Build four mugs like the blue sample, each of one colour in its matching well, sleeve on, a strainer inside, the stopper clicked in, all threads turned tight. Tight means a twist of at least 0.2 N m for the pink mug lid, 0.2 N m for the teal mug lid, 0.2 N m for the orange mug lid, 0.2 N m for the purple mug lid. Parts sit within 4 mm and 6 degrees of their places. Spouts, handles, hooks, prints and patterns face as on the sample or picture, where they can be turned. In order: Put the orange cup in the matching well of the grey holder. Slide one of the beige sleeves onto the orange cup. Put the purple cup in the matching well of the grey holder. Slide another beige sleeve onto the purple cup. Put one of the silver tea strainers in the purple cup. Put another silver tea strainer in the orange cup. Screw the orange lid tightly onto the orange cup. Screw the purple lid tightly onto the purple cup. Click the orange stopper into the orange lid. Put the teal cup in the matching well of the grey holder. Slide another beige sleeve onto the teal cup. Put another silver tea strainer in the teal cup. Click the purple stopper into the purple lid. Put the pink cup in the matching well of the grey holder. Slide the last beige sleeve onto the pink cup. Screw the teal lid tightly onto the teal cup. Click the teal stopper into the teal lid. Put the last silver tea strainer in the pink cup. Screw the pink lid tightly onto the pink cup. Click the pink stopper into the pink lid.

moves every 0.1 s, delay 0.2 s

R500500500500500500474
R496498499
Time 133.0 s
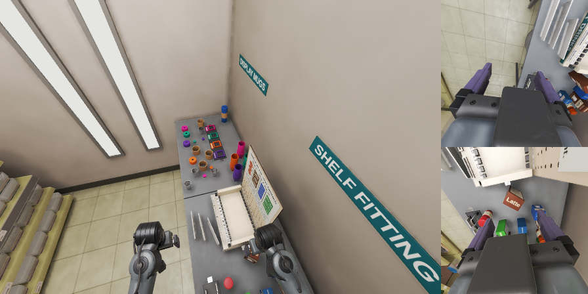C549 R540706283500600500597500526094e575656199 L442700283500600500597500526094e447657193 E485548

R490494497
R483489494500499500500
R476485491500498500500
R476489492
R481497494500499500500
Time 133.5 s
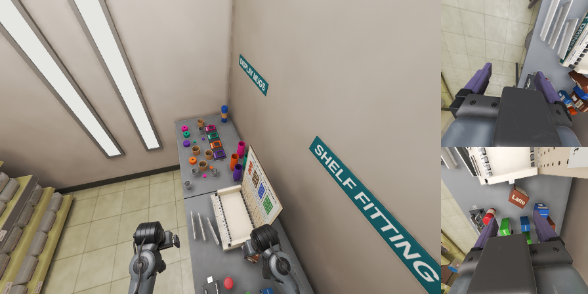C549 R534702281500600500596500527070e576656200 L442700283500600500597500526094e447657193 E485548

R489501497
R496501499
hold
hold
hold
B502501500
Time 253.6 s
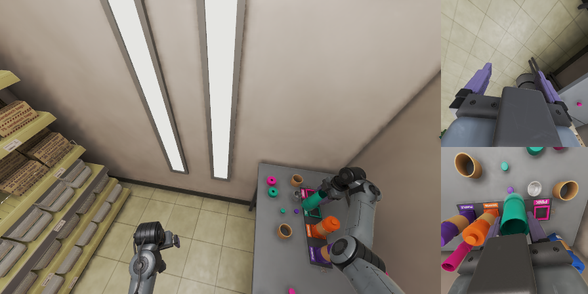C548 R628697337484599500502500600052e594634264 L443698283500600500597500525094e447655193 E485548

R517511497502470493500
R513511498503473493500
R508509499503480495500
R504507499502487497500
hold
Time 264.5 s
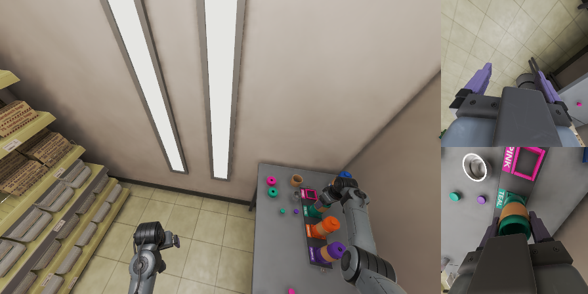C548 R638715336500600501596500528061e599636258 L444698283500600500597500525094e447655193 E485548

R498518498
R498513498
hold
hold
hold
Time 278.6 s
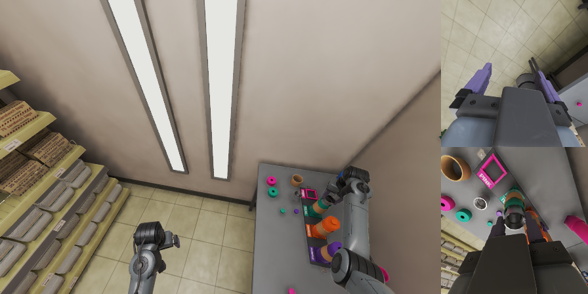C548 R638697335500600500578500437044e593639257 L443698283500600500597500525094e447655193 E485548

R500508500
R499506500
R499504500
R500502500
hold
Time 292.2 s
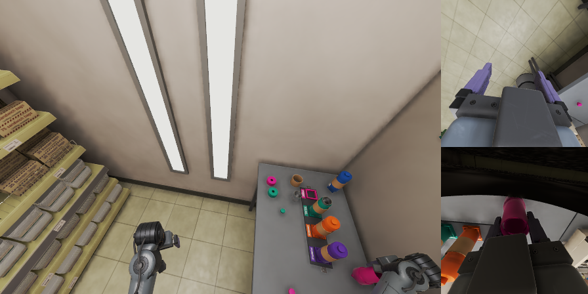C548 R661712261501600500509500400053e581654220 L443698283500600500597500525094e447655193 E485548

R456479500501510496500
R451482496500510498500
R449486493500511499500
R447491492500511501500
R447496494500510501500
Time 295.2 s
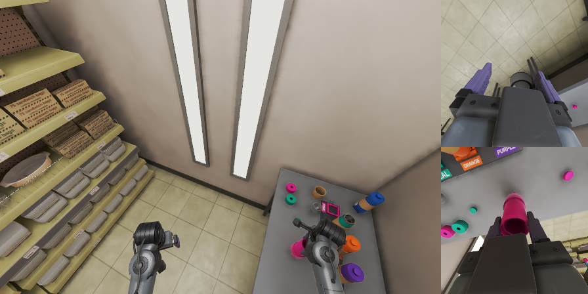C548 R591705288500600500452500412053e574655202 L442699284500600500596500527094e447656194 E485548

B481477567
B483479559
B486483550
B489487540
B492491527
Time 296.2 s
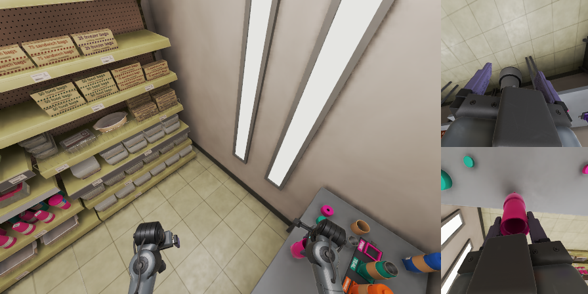C549 R591705290500600500450500413053e571655204 L441699288500600500597500525094e445656199 E485548

hold
hold
E497502
E479512
E448528
E418545
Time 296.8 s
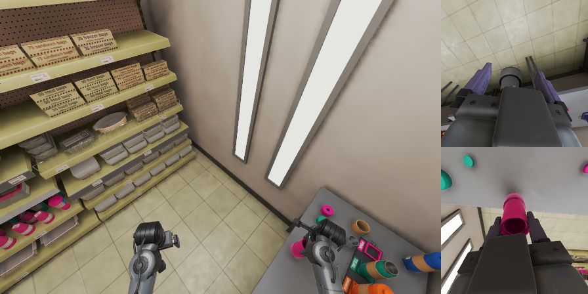C549 R591705290499600500451500413053e571655204 L441699288500600500597500525094e445656198 E485548

E401555
E404553
E428539
hold
hold
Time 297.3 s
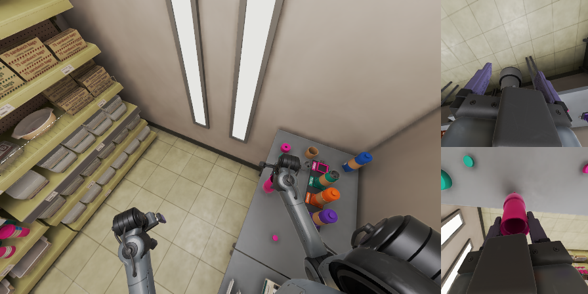C559 R571703318500600500483500401053e582653230 L431697265500600500582500557094e465654182 E462561

hold
hold
hold
hold
hold
R502492503500498500500
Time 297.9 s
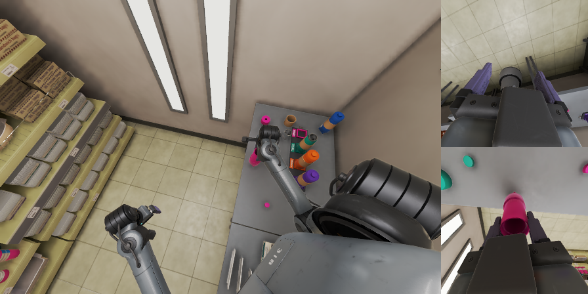C565 R545695330500600500503500400053e573645247 L418690252500600500570500571094e467646177 E454565

R505485508500496500500
R512484519500494500500
R519486529500492500500
R527488536501491500500
R534491538501491500500
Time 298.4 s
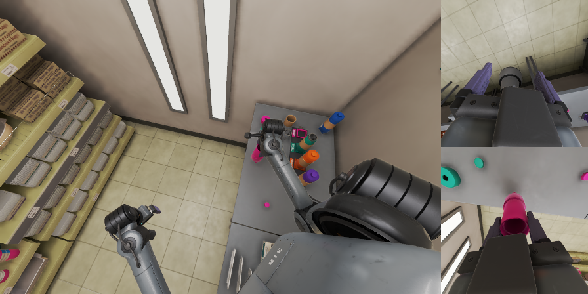C565 R549690336500600499510499401053e573646251 L418690252500600500570500571094e467646177 E454565

R539492535500490500500
R542492533500490500500
R545492529500490499500
R547491526501490499500
R548492523501491500500
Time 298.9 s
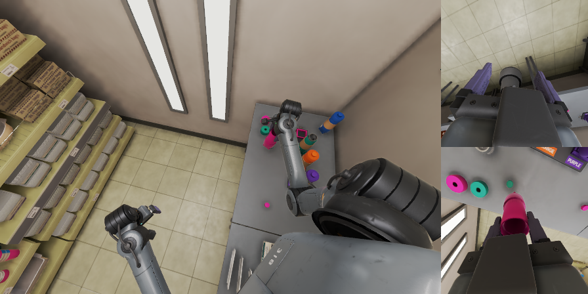C565 R569685355499600500528500404053e569646266 L418690252500600500570500571094e467646177 E454565

R548493521500491500500
R549494520500490499500
R551496519500490499500
R551499519500490500500
R549501519501490500500
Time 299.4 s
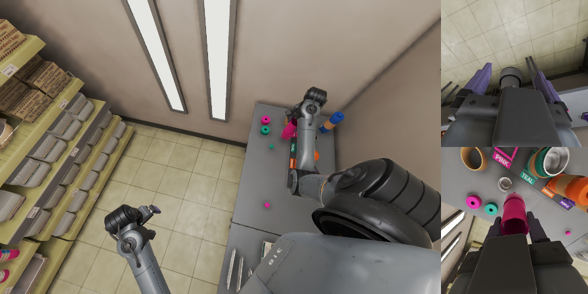C565 R596682367499600500546500411053e572643281 L418690252500600500570500571094e467646177 E454565

R547507520501490499500
R545514519500491499500
R538522518500491499500
R530528515501491499500
R518525509501494500500
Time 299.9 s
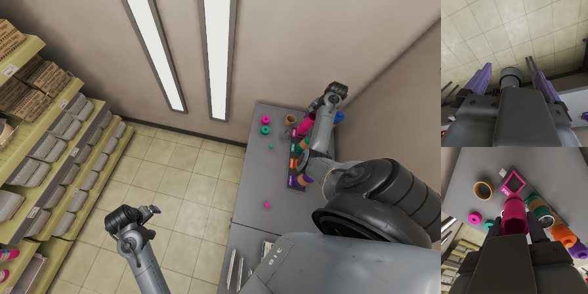C565 R622686378499600499561500421053e580635296 L418690252500600500570500572094e467646177 E454565

R509518505500496500500
R504509503
hold
hold
hold
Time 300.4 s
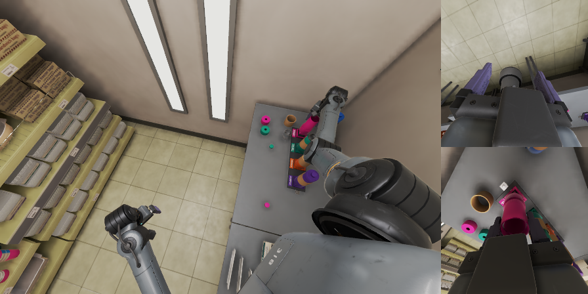C565 R629696382499600500568500427053e585628304 L418690252500600500570500571094e467646177 E454565

R500507499
R500513499
R500512499
R500508500501500499500
R500507501
R500507500
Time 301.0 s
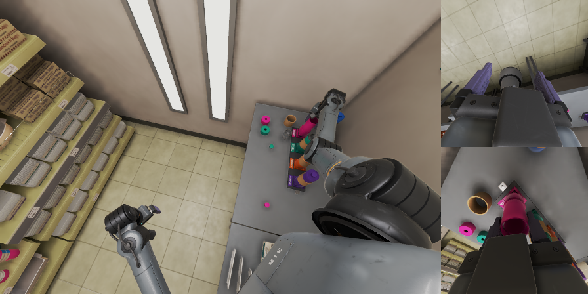C565 R629700381499600500568500427053e585628304 L418690252500600500570500571094e467646177 E454565

R500505501
R500503500
R500502500
R500501500
hold
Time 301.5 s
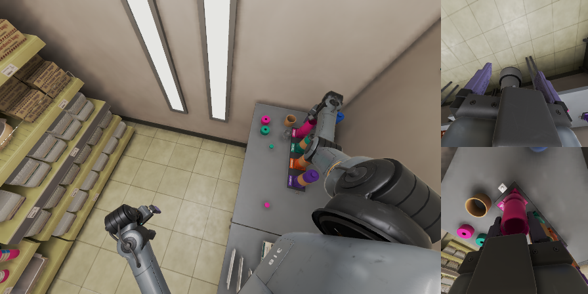C565 R629703381500600500568500427053e585628305 L418690252500600500570500572094e467646177 E454565

hold
R500501500500500500515
hold
hold
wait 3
R500496500500498500500
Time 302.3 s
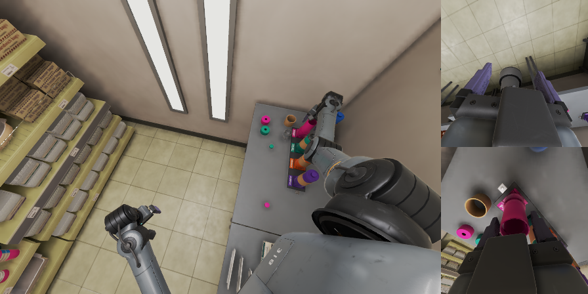C565 R629704381500600500568500427068e585628305 L418690252500600500570500571094e467646177 E454565

R500489500501494499500
R500480502503489497500
R499471504505483496500
R494472511506478496509
R487480521506477496500
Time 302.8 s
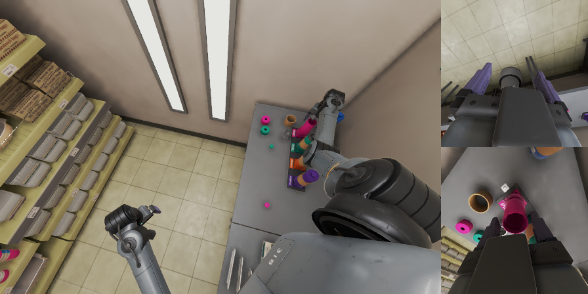C565 R629697382503600504577500436068e584630302 L418690252500600500570500572094e467646177 E454565

R479489532507475497500
R474496539509474497500
R474505538509474498500
R477513533508476499500
R484514524507481500500
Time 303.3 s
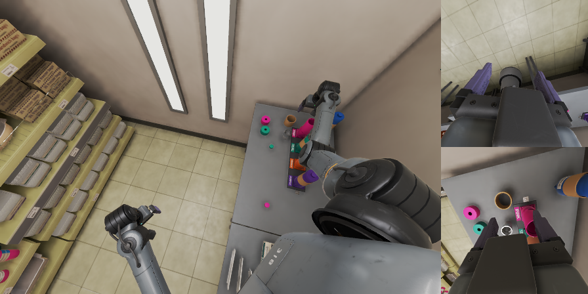C565 R619690397505598520598500478077e581631303 L418690252500600500570500571094e467646177 E454565

R490512514505487500500
R495509506503493500500
R499504502502497500500
hold
hold
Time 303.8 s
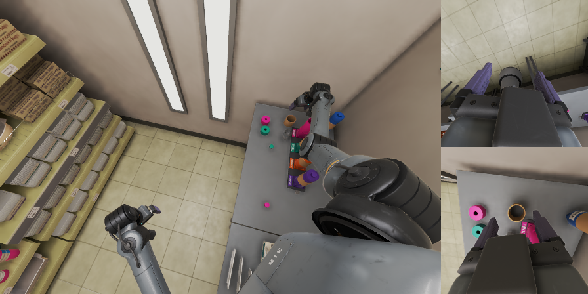C565 R613696406499596529600500505077e581627308 L418690252500600500570500572094e467646177 E454565

hold
R500503500 L500502500
R500509500e502507501 L500508500e500508500
R500516500e502516500 L500516500e500517500
R500523499e501521500 L500523499e500521500
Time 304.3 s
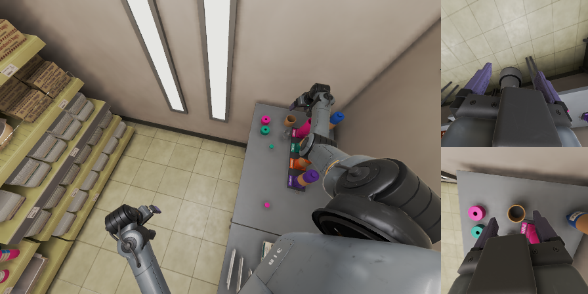C565 R613697406499595530600500505077e582627308 L418690252500600500570500571094e467646177 E454565

R500525500e501519501 L500525500e501521500
R500523501e500519501 L500523500e500520500
R500519500e500520501 L500520500e500520500
R499518500e500520500 L500518500e500520500
R500518500e500520500 L500518500e500520500
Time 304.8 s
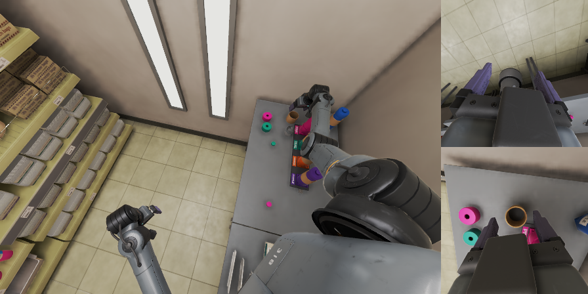C565 R615703409498595530600500506077e585631311 L421697253500600500569500572094e472651178 E454565

R500514500e499521500 L500514500e499520500
Re499513500 Le499512500
hold
hold
hold
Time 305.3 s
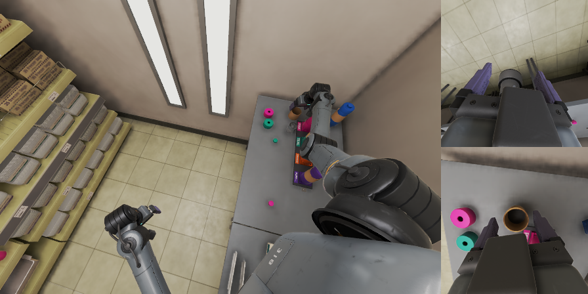C565 R615700407499595530600500505077e584632309 L419694253500600500570500571094e469651178 E454565

hold
R500506499
R501513499
R501521499
R500525499
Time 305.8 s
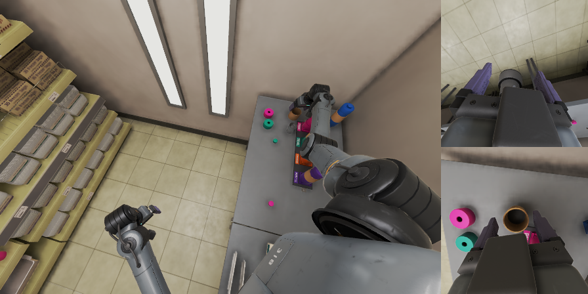C565 R615703407499595530600500505077e584632309 L419695253500600500570500571094e469651178 E454565

R500521500
R500514500
R500507500
hold
hold
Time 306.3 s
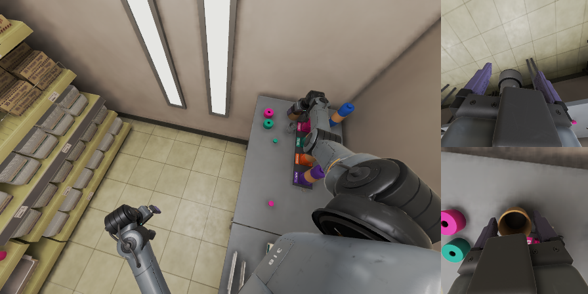C565 R615713407499595530600500505077e586628312 L419695253500600500570500571094e469651178 E454565

R500500500499500500481
hold
hold
hold
hold
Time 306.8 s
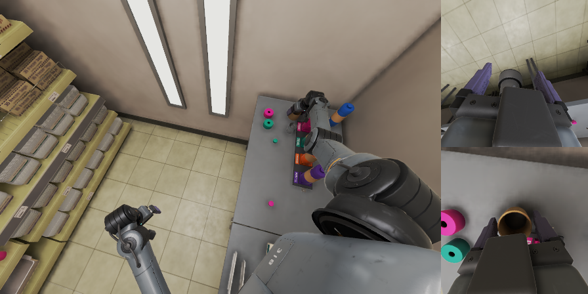C565 R615713407499596529600500505077e586628312 L419695253500600500570500571094e469651178 E454565

hold
hold
hold
R500493500500500500492
R501484499
R502473497
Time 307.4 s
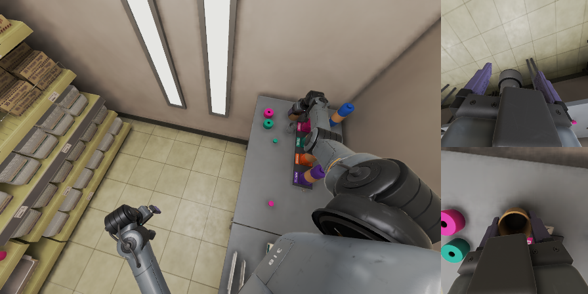C565 R615713407499596529600500505061e586628312 L419695253500600500570500571094e469651178 E454565

R504464495
R506457492
R507454491
R508453490
R507452490
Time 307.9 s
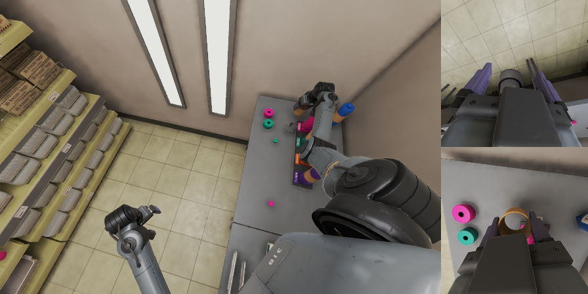C565 R617694404499596529600500505061e583634306 L419695253500600500570500571094e469651178 E454565

R507454490
R509458489
R513468484
R517480478
R519493472
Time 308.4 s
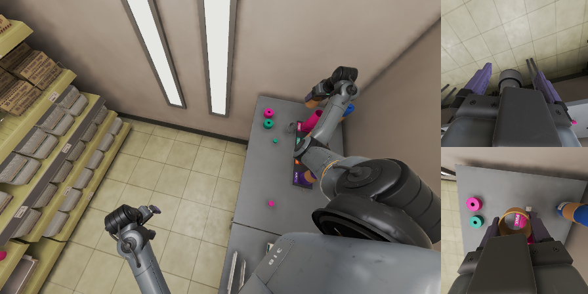C565 R622670398499596529600500505061e579635306 L419695253500600500570500571094e469651178 E454565

R520501471 L500500500
R516506479
R509508488500500500500
R504505495
R501502499
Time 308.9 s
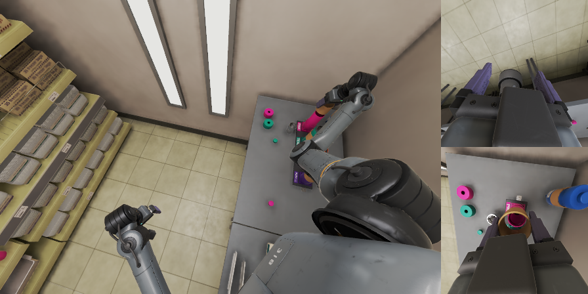C565 R631668385498596529600500505061e576637304 L419695253500600500570500571094e469651178 E454565

hold
hold
hold
hold
R500507500
R500514501
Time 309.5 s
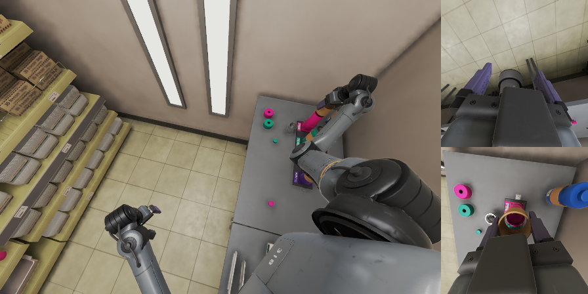C565 R631669384498596529600500505061e576638303 L419695253500600500570500571094e469651178 E454565

R499515500
R499512500
R500514500
R500520500
R500528499
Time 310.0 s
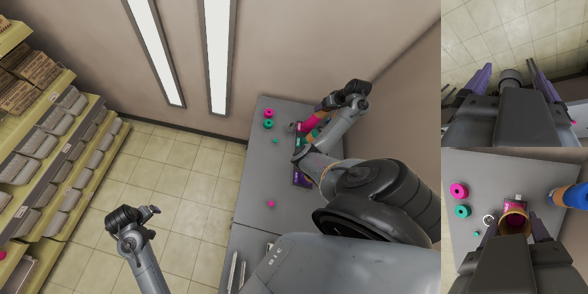C565 R631675385499596529600500505061e577639301 L419695253500600500570500571094e469651178 E454565

R500533499
R499533498
R499529499
R499525499
R500520499500500500500
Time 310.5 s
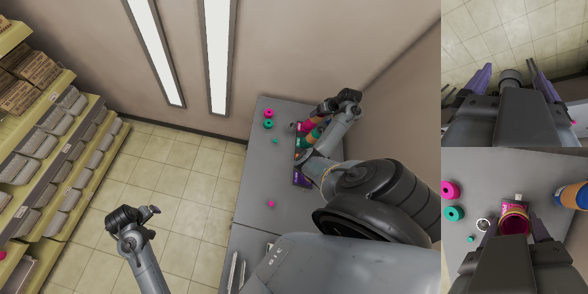C565 R631688384498596529600500505061e580640298 L420695253500600500570500571094e469651178 E454565

R500515500
R500510500
hold
R499505499
hold
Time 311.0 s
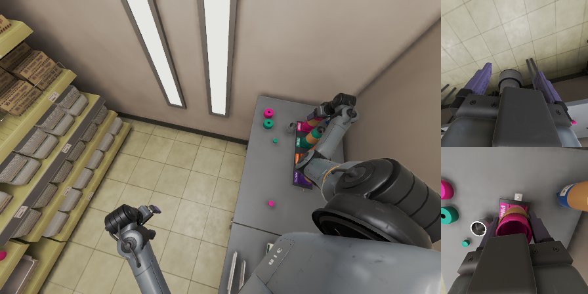C565 R631694385498596529600500505061e582641296 L419695253500600500570500571094e469651178 E454565

hold
R500502500500500500490
R500501500500500500516
hold
hold
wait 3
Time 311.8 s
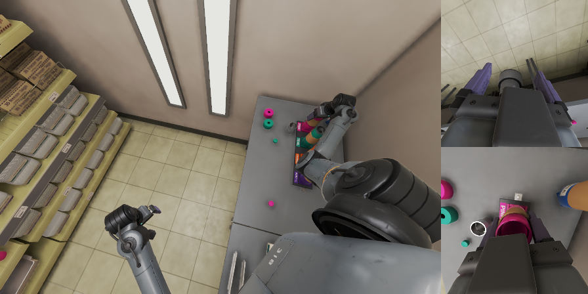C565 R631694384498596529600500505061e582641296 L419695253500600500570500571094e469651178 E454565

hold
R500497499498500500500
R500493499495500500500
R500488499491500499500
R500485498487500499500
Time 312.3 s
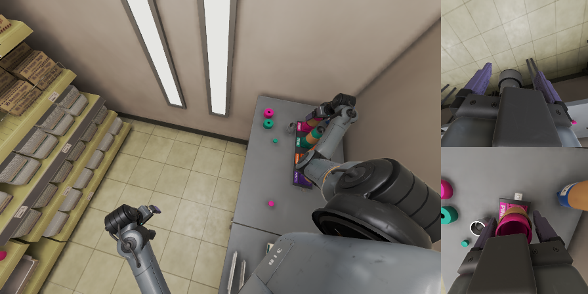C565 R631694384498596527600500505077e582640296 L419695253500600500570500571094e469651178 E454565

R500483497486500499500
R500483497487500500500
R500488497490500500500
R501492498493500500500
hold
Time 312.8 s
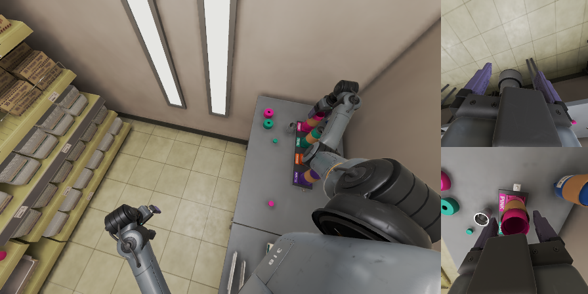C565 R631686383500600506600500505077e587635302 L419695253500600500570500571094e469651178 E454565

R500499500
hold
R499500500500500500478
hold
R500500500
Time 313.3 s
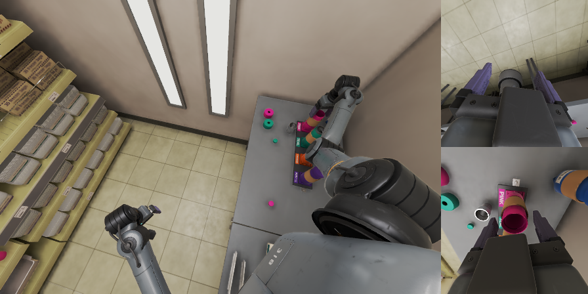C565 R631684382500600500600500505077e588633305 L419695253500600500570500571094e469651178 E454565

hold
hold
hold
R500502500
R500506500
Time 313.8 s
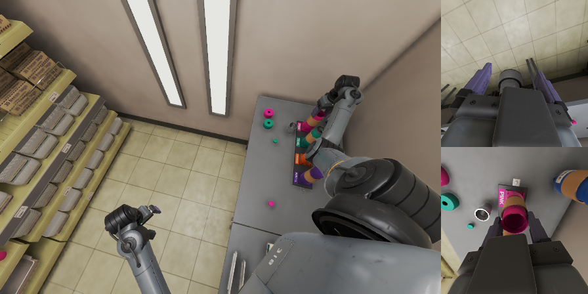C565 R631684382500600500600500505055e588633305 L419695253500600500570500571094e469651178 E454565

R500509500
R500510500
R500510500
R500512500
R500514499
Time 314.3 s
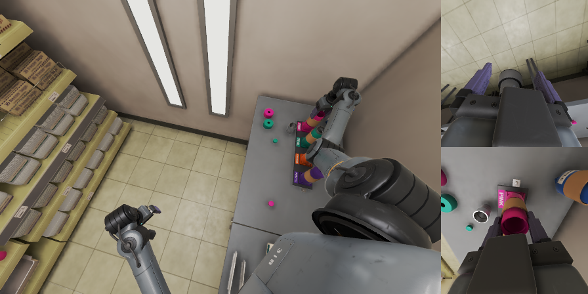C565 R631687383500600500600500505055e589633304 L419695253500600500570500571094e469651178 E454565

R499515499
R499517498
hold
hold
R499508496
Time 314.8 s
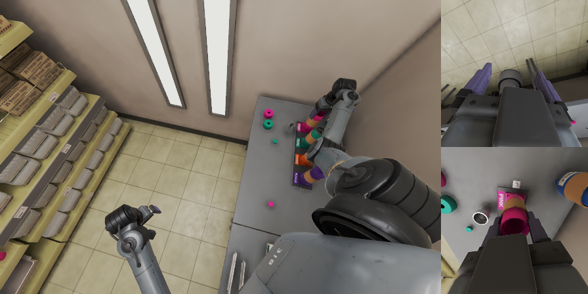C565 R634690383499600499600501506055e592634304 L423697252500600500569500572094e473653176 E454565

R499500496501500499522
R499498497
R500497500
hold
hold
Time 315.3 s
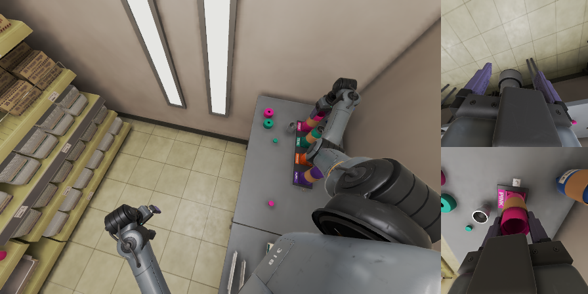C565 R631688382500600500600500505056e589633304 L419694253500600500570500571094e469651178 E454565

hold
R500499500
R500493500500499500500
R500487500500498500500
R500490500500498500500
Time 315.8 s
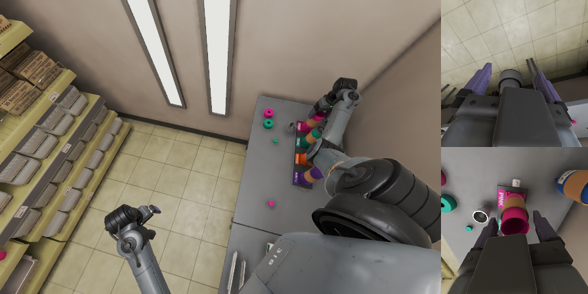C565 R631687382500600500600500505077e589633304 L419695253500600500570500571094e469651178 E454565

hold
R499499500500500500497
R498488503503498500500e494504499
R495475508507495501500e488505500
R486475517510493502500
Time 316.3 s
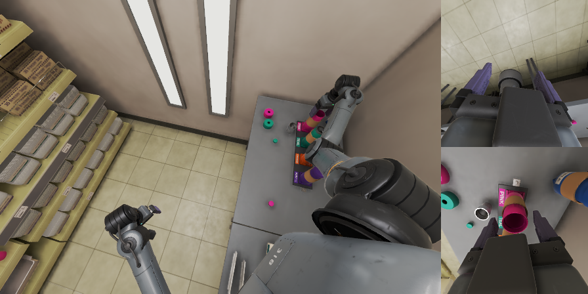C565 R631683383500600501600500508077e588633304 L420695253500600500570500571094e469651178 E454565

R476484527512492502500
R467497531510492501500
R462508530505492501500
R459518524502491501500
R459524518501491500500
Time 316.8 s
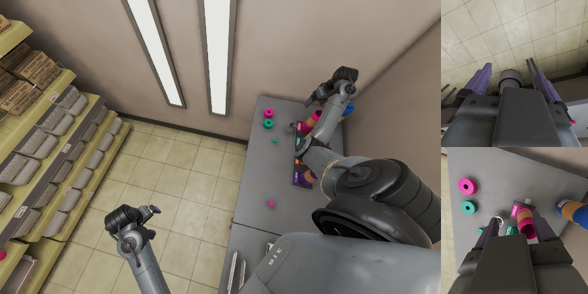C565 R619675395496598518598500521074e579634307 L419695253500600500570500571094e469651178 E454565

R457529510500492500500
R457529503500492500500
R457529497501492500500
R458528491500492500500
R459527485498491499500
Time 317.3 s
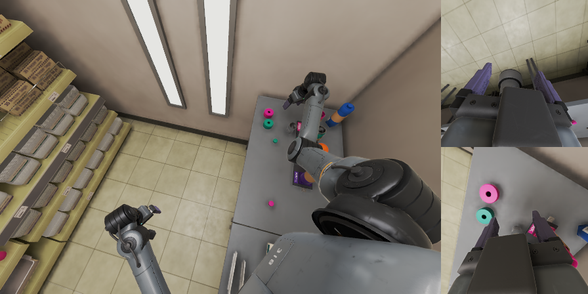C565 R596689402493598518593500537074e573636307 L419695253500600500570500571094e469651178 E454565

R461526481496491498500
R467525479492493496500
R475524479489494495500
R485518486491495495500
R492512492494497496500
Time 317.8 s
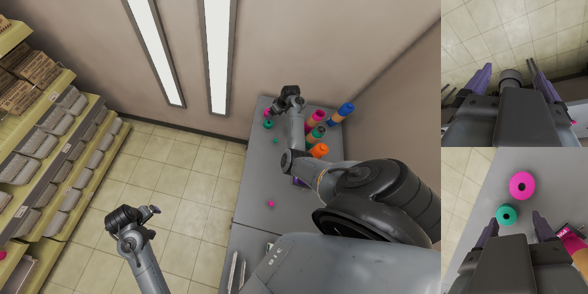C565 R575704392495600508586500551074e567641299 L419695253500600500570500571094e469651178 E454565

R497506497497498498500
hold
hold
hold
R500505499
R500511499
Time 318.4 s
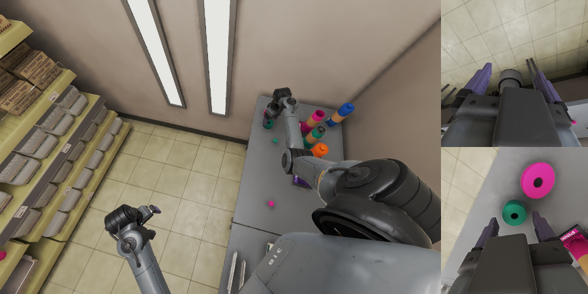C565 R572708389500600500584500555074e568641300 L419695253500600500570500571094e469651178 E454565

R501517499
R501519500
R500516500
R500511500
R500506500
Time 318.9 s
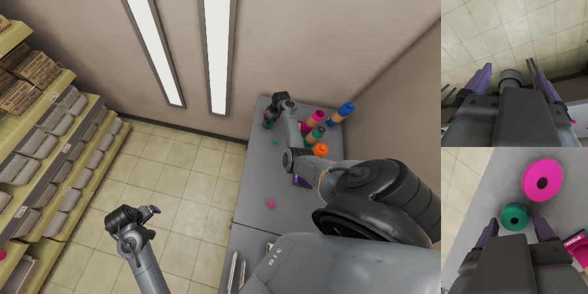C565 R572715389500600500584500555074e569640301 L419695253500600500570500571094e469651178 E454565

R500502500
hold
R500499501500500500481
hold
R500500500
hold
